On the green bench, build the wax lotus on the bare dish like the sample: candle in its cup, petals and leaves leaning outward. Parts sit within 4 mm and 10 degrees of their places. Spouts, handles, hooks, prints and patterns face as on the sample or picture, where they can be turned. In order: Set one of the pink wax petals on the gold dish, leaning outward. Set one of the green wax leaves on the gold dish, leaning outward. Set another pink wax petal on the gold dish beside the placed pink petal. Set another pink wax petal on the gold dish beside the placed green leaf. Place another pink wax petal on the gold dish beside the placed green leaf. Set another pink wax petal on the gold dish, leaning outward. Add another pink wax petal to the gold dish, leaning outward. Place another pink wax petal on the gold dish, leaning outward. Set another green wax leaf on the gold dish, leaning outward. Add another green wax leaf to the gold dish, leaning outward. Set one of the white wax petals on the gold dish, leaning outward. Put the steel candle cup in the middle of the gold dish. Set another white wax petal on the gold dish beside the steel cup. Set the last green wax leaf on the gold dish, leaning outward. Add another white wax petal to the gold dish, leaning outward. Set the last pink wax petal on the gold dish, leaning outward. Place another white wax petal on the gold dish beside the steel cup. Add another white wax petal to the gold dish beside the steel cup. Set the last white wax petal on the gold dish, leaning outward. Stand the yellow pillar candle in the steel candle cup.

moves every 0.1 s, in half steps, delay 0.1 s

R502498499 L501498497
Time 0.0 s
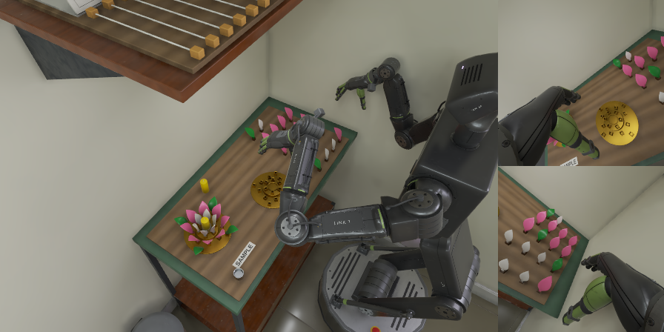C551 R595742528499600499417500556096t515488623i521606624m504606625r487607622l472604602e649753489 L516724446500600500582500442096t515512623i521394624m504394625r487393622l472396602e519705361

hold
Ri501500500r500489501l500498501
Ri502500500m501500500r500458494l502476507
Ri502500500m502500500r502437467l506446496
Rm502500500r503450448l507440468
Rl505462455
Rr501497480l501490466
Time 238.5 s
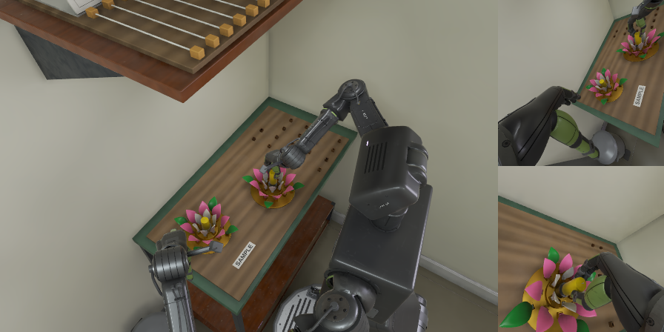C551 R512764452502600497456503590022t516527624i524565626m506565625r490542555l478542551e579688476 L445716349501600500531500405096t515512623i521394624m504394625r487393622l472396602e470700260

R501498497
hold
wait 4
R499500498
R499504498503500501500
R499506498504500501500
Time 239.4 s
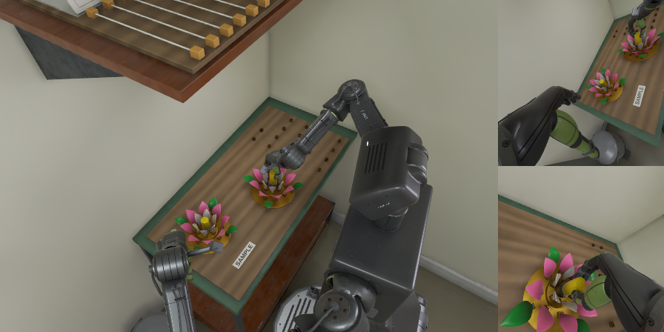C551 R512765452502600497456503590022t516527624i524565626m506565625r490542555l478542551e578688476 L445716349500600500531500405096t515512623i521394624m504394625r487393622l472396602e470700260

R502506499
R502506499
R502506499
R501506497
R501508497
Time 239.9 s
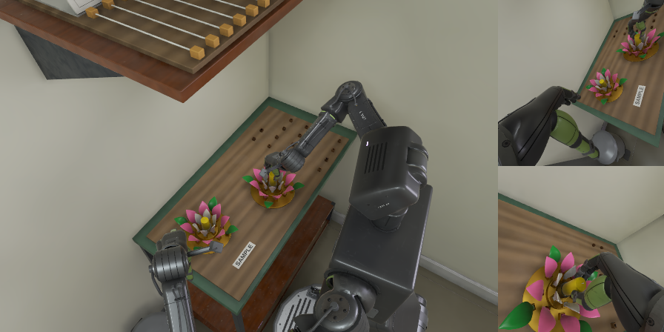C551 R511767452502600499456502590022t516527624i524565626m506565625r490542555l478542551e577690476 L445716349500600500531500405096t515512623i521394624m504394625r487393622l472396602e470700260

R502508499
R502508499
R502508499
R502506499
R502506499
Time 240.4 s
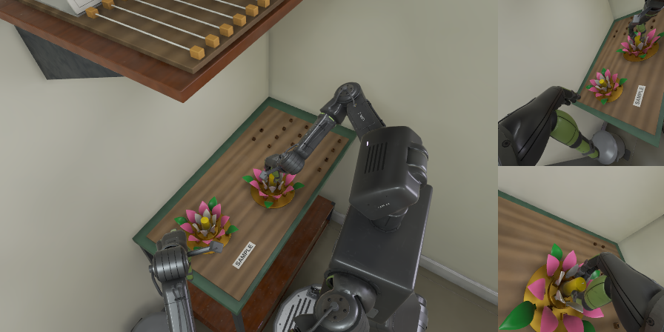C551 R511770452502600499456502590022t516527624i524565626m506565625r490542555l478542551e576691475 L445716349500600500531500405096t515512623i521394624m504394625r487393622l472396602e470700260

R502508499e496498501
R502506499e494496500
hold
hold
hold
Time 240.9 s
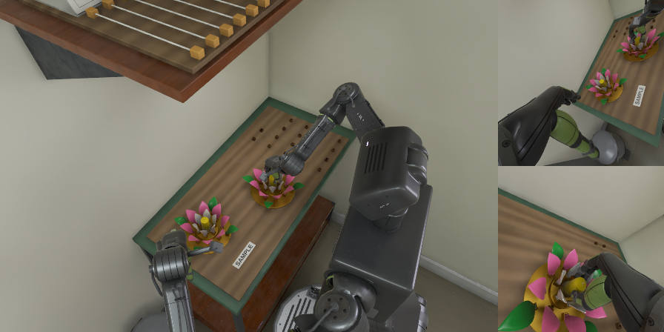C551 R512772452502600499456502590022t515527624i524565626m506565625r490542555l478542551e575691475 L445716349500600500531500405096t515512623i521394624m504394625r487393622l472396602e470700260

Rt501507499i499496499m500496499
R502496499t500499500i500499500m500499500
Rt500498500i500502500m500502500
R502494499t500497500i500504500m500504500
R502490499t500494500i500509500m500508500r500499502l500499501
R502488499t500495500r500498506l501497503
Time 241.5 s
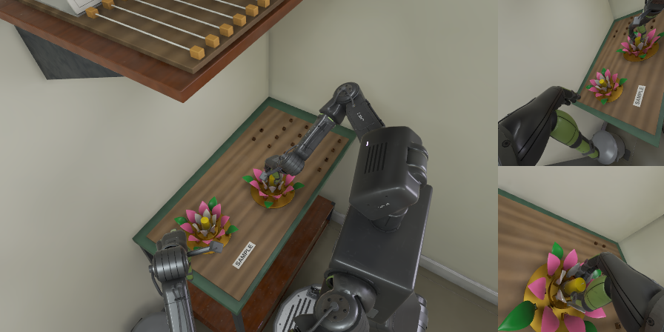C551 R512771452502600499456502590029t515524625i524568626m506568626r490542556l478542551e575691475 L445716349501600500531500405096t515512623i521394624m504394625r487393622l472396602e470700260

R502484499t500498500i500504500r500499505l500499504
R500478500r500499503l500499503
R500474500r500500502l500501504
R502472499r500500502l501499504
R504456505r500500502l501499504
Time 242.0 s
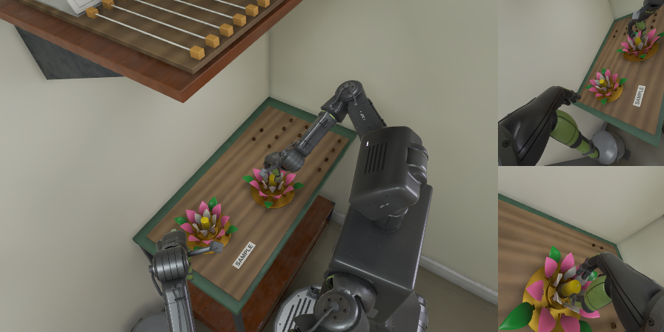C551 R511766452502600499456502590038t515521625i524574626m506573626r490540562l478540556e577689476 L445716349500600500531500405096t515512623i521394624m504394625r487393622l472396602e470700260

R506444511r500500502
R510444522r500500502
R513450529r500500502
R516460537r500500502
R516466543
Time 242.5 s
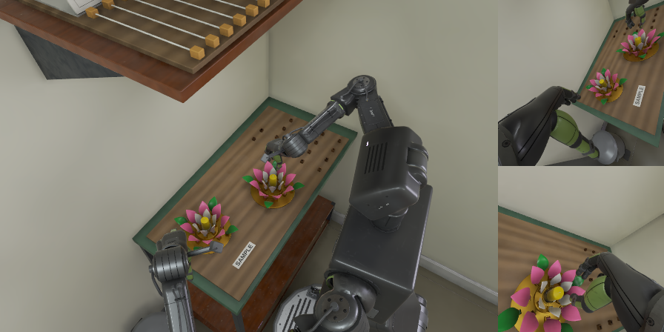C551 R513753458502600499455501589038t515521625i524574626m506573626r490540565l478539559e585685476 L445716349500600500531500405096t515512623i521394624m504394625r487393622l472396602e470700260

R516474545e541490496
R515482541
R512488532
R509492520
R505494509
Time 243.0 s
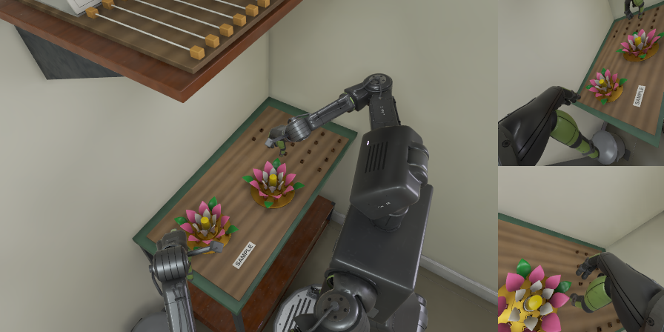C551 R516748469501600499455501589038t515521625i524574626m506573626r490540566l478539560e596683475 L445716349501600500531500405096t515512623i521394624m504394625r487393622l472396602e470700260

hold
R502498499
hold
hold
hold
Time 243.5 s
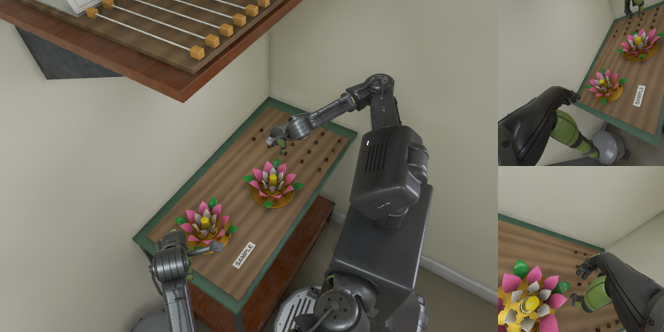C551 R516747469501600499455501589038t515521625i524574626m506573626r490540566l478539560e598683475 L445716349500600500531500405096t515512623i521394624m504394625r487393622l472396602e470700260

hold
hold
hold
hold
hold
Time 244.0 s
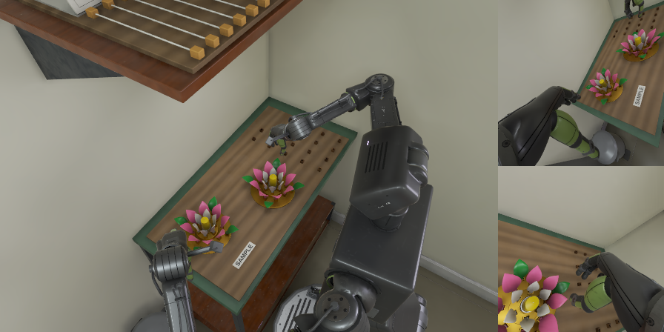C551 R517747469501600499455501589038t515521625i524574626m506573626r490540566l478539560e598683475 L445716349500600500531500405096t515512623i521394624m504394625r487393622l472396602e470700260

done
